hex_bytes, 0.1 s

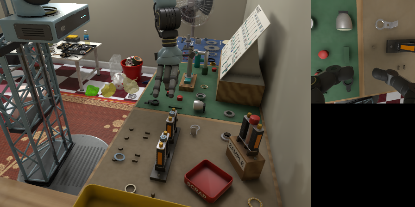R 72 478 867, 8 97 -22, -32 -18 -93, 35, tips 0 -30 158, 30 125 157, 0 28 160, -30 124 157. Base. Camera 1359, 0 54 84, 100 0 0

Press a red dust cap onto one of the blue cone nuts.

8076C280B7DA8308C8C5B800800800800800800800800800800800800800800800
